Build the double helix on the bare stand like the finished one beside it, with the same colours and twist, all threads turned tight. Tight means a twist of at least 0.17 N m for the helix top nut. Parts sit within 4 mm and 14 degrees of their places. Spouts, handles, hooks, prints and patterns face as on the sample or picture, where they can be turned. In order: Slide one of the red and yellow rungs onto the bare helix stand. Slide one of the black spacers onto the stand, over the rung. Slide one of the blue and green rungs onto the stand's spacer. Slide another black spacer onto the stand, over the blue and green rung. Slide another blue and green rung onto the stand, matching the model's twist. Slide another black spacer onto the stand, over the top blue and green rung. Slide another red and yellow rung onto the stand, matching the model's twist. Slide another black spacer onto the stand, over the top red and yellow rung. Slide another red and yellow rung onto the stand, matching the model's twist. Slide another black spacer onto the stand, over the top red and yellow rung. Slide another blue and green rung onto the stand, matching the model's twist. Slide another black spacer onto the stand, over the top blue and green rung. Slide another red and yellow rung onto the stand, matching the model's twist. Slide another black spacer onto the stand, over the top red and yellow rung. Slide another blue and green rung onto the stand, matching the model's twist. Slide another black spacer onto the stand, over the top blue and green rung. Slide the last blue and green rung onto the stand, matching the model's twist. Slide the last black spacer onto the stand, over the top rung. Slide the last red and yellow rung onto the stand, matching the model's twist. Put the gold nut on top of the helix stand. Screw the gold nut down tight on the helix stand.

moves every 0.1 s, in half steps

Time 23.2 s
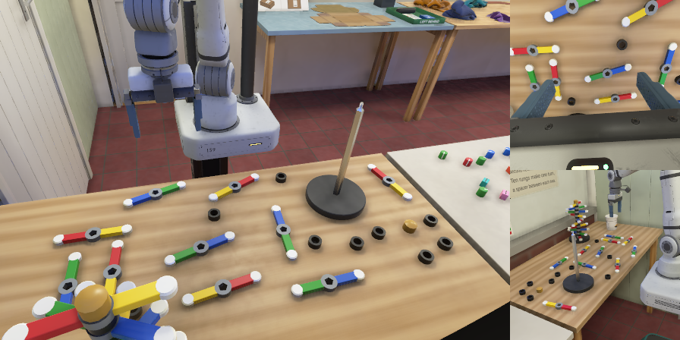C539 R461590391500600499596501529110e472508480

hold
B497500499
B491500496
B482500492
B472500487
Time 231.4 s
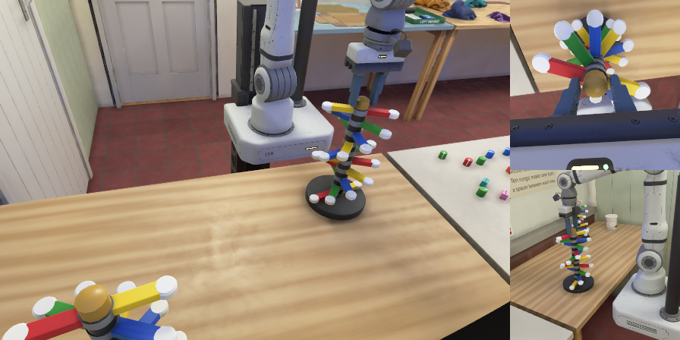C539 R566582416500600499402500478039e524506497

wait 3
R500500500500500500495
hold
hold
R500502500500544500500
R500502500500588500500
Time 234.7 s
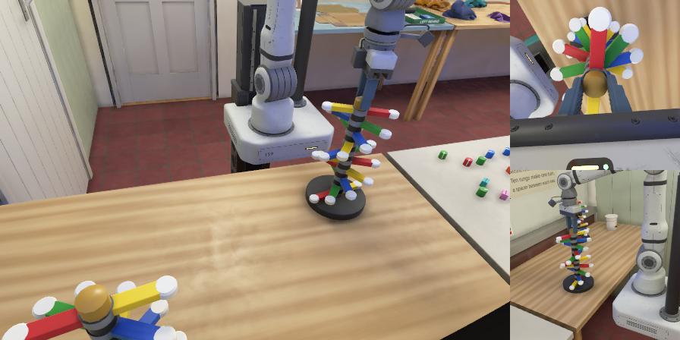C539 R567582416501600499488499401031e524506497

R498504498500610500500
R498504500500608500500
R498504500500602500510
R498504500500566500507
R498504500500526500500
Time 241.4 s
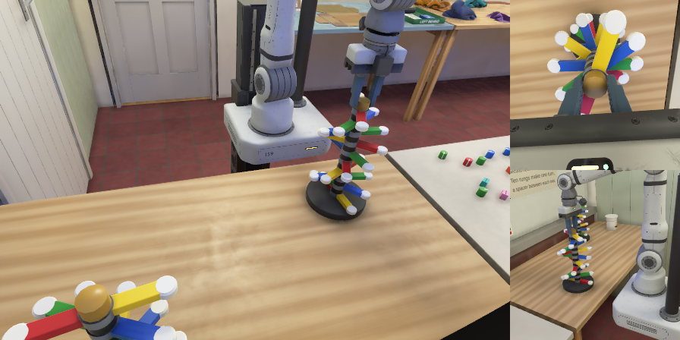C539 R566583416500600499598500518031e524506497

R500506500502520500492
R500506500502536500500
R500508500500544500500
R500508500500542500500
R498508500502528500500
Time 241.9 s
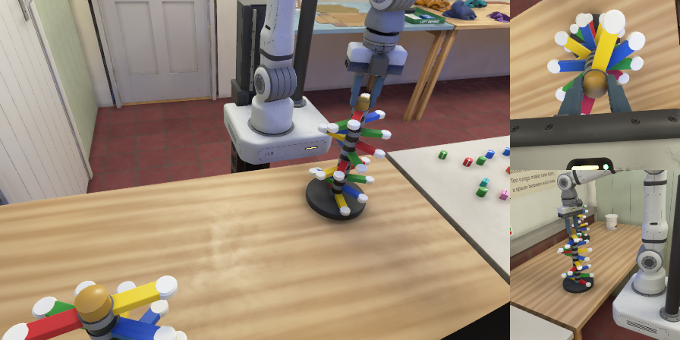C539 R566583416500600498600500491031e524506496

hold
hold
R500508500502504500516
hold
hold
hold
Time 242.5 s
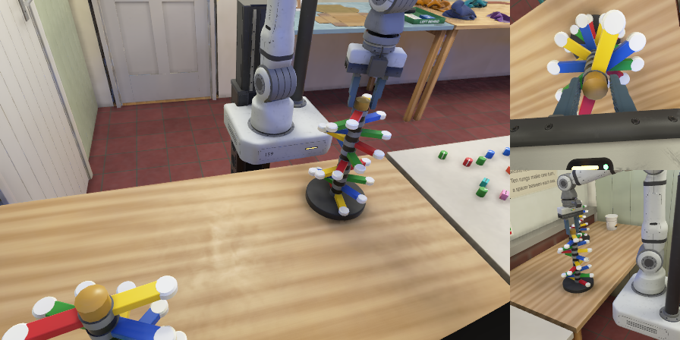C539 R566584416500600499599500488043e524506496

hold
hold
R500496500500500500513
R500476500
R498452502
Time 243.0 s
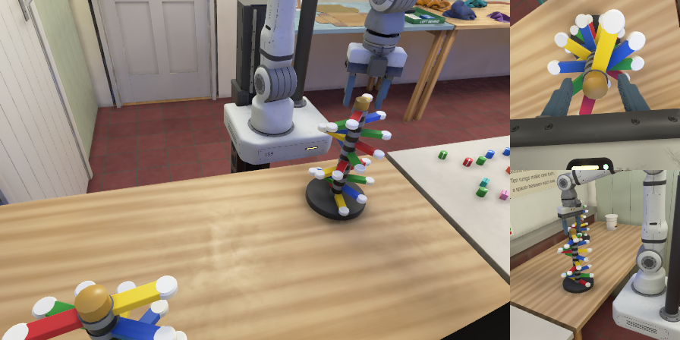C539 R566582416500600499599500488060e524506496

R494430513
R486418526
R475424550
R464440570
R462462579500500500500
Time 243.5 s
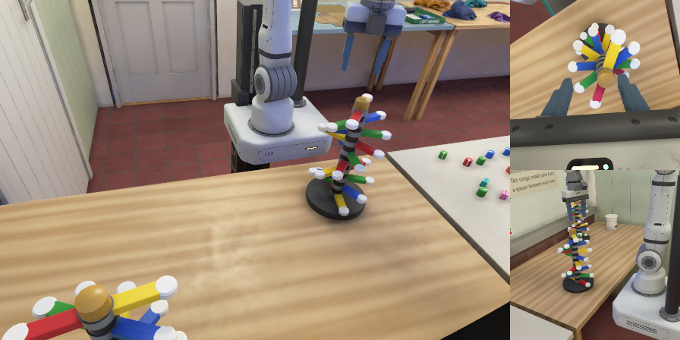C539 R561564426500600499599500488060e518507507

R466478570
R480492542
R492498513
hold
hold
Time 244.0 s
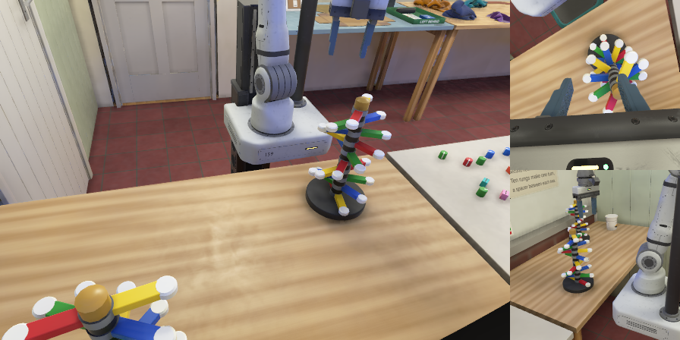C539 R557561435500600499599499488060e513509517

R500500500500454500487
R500500500500408500500
R500500500500386500500
R500500500500384500500
R500500500500384500500
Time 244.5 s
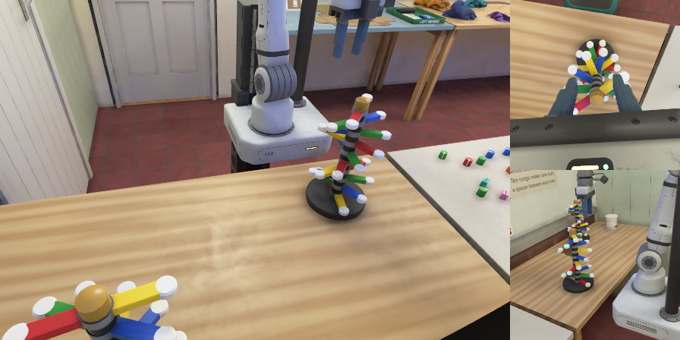C539 R557561435500600499582500557047e513509517

R500500500500384500500
R500500500500384500500
R502500498500388500500
R506500487500412500500
R514502474500440500500
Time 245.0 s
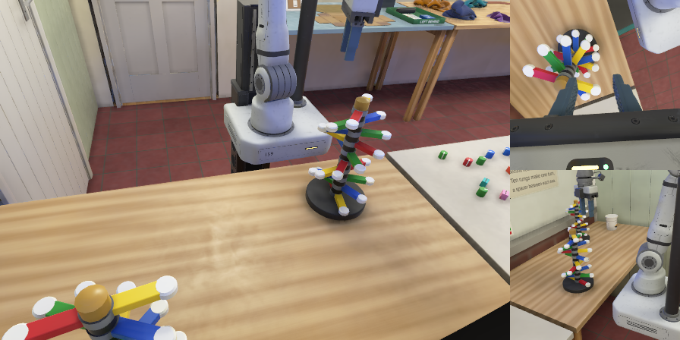C539 R557561434500600499500501600047e513509516

R522510456500456500500
R528518445500460500500
R529528439500460500500
R529534441498460500500
R523540452498460498500
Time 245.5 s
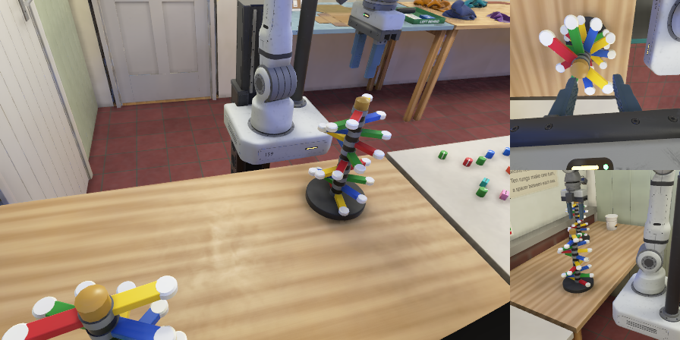C539 R564567421500600500463500593047e521507502

R517538465500462498500
R507524483500476500500
R503510493
hold
hold
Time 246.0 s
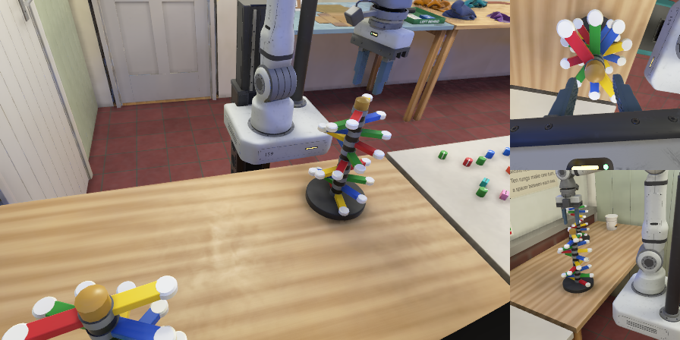C539 R566572416500600499446501584047e523506497

R500518500
R500536502500500500495
R500544502
R500538500500500500493
R500528500
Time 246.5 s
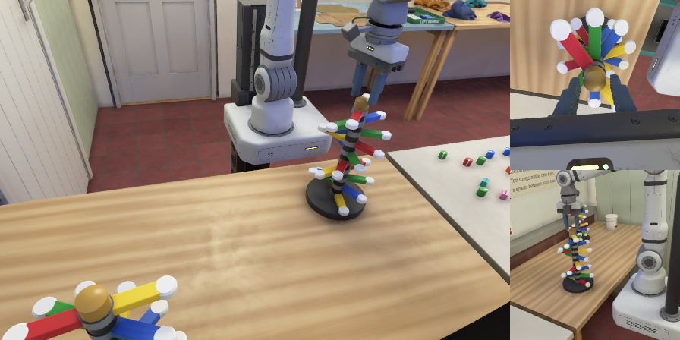C539 R566580416500600499446501584040e524506497

R500518500
R500508500
hold
hold
R500500500500500500487
hold
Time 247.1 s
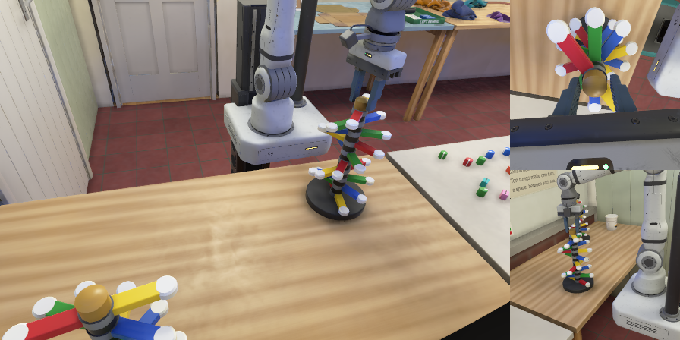C539 R566582416500600499446501584040e524506496

hold
hold
hold
hold
R500500500500512500493
R500502500500534500504
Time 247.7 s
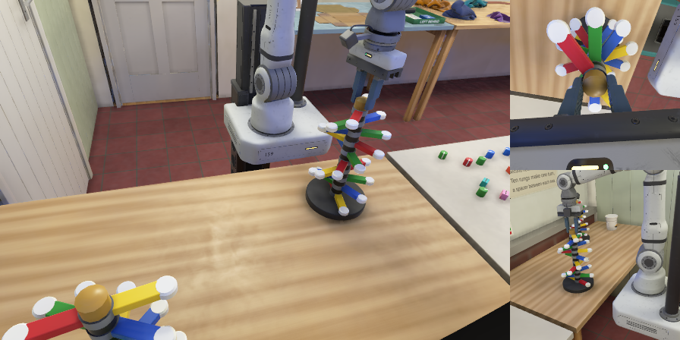C539 R566582416500600499448501586031e524506496

R500502500500566500500
R500502500500596500500
R500502500500614500500
R500502500500620500500
R500502500500618500500
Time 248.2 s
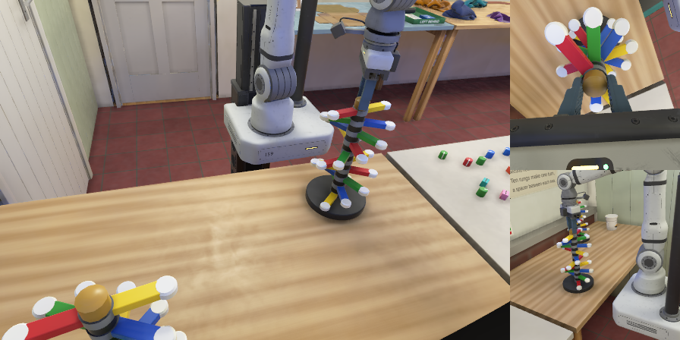C539 R566583416500600499526501596031e524506496

R500500500500618500500
R500500500500618500500
R500500500500618500500
R500500500500618500500
R498500500500618500500
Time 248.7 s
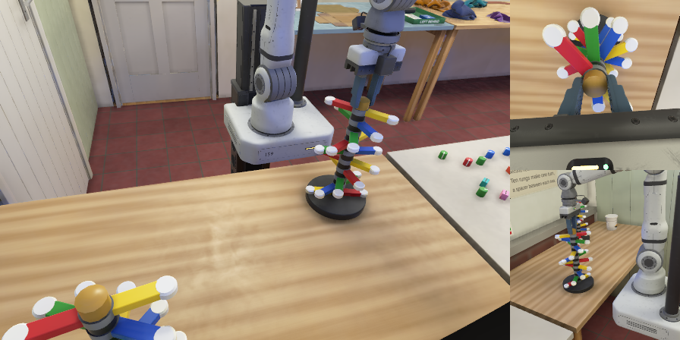C539 R566583416500600499597500526031e524506497

R500500500502618500500
R500500500500618500500
R500500500500618500500
R500500500500620500500
R500500500500620498500
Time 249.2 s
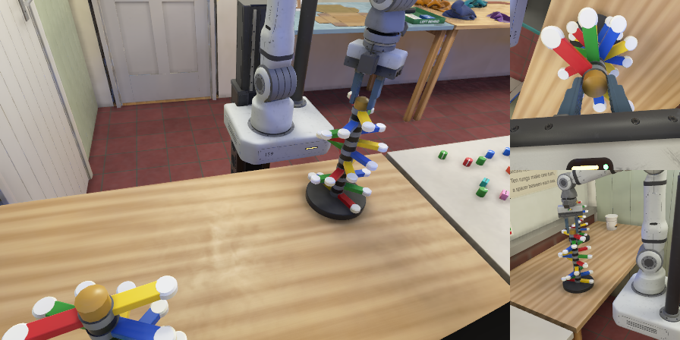C539 R566583416500600499571499429031e524506496

R500500500500618498500
R500500500500618500500
R500500500500618500500
R500500498500612500500
R500498500500600500500
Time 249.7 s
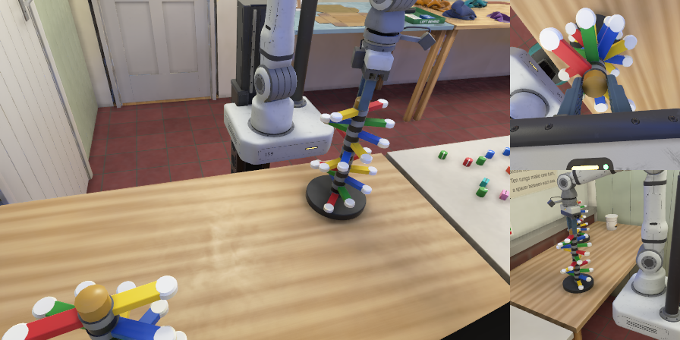C539 R566583416500600499476499403031e524506496

R500498500500584500500
R500498500500566500500
R500498500500544500500
R500498500500522500500
hold
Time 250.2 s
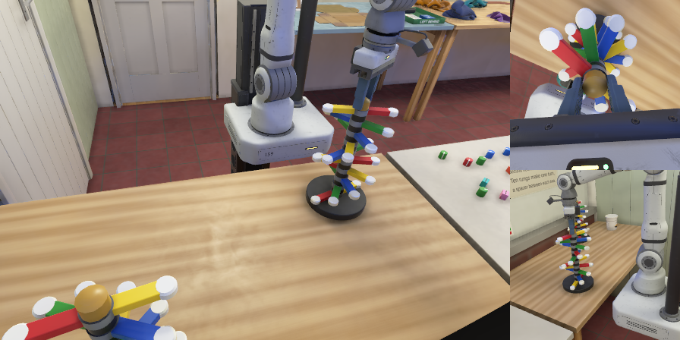C539 R566583416500600499432499427031e524506496

hold
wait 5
R500496500500502500516
hold
hold
hold
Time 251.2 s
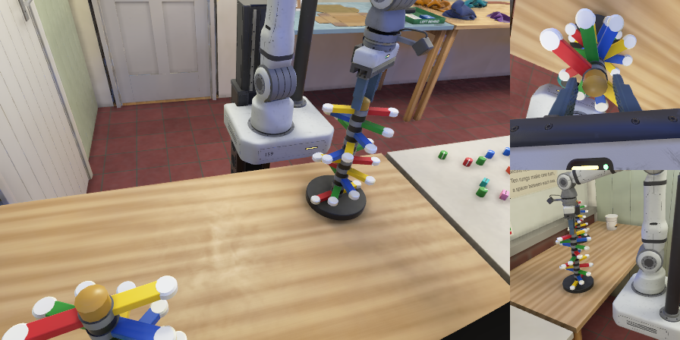C539 R566582416500600499432499427047e524506496

hold
hold
R498488502500500500513
R498466502
R497440507500498500500
R493422517500492500500
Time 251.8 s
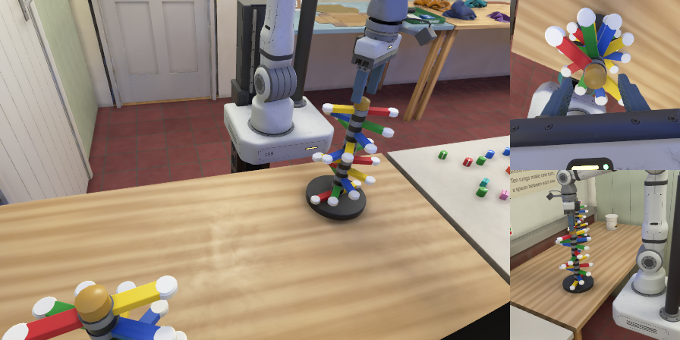C539 R566576417500600499432499427060e523506498

R482420539500488500500
R469432563500486500500
R461452575500486500500
R461470575500484500500
R472484555502488500500
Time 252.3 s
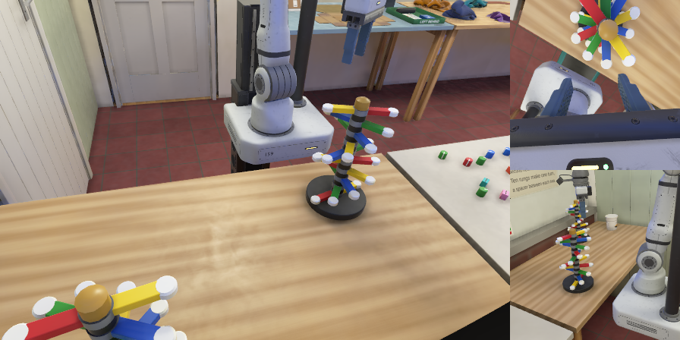C539 R558561432500600498441499419060e514508514

R486494528
hold
hold
hold
hold
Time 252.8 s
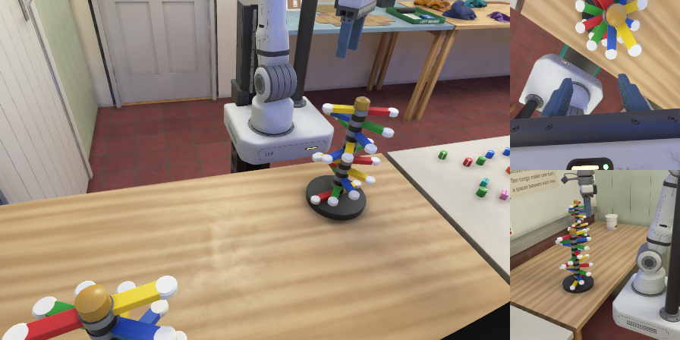C539 R557560435501600499443500418060e513509517

hold
R502502500
hold
hold
hold
hold
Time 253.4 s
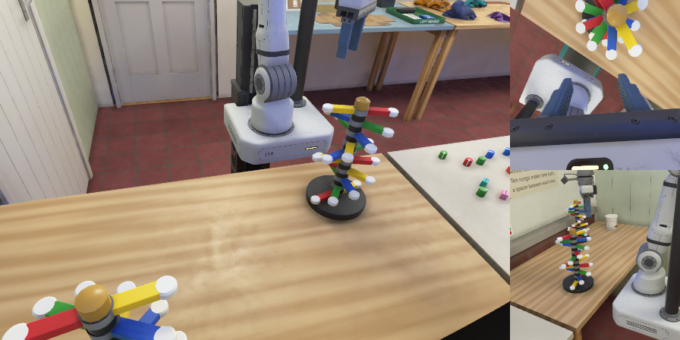C539 R557560435500600499443500418060e513509517

hold
hold
hold
hold
hold
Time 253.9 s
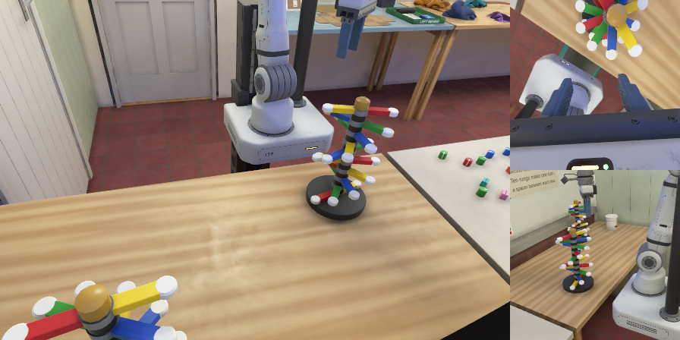C539 R557560435500600499443500418060e513509517

done
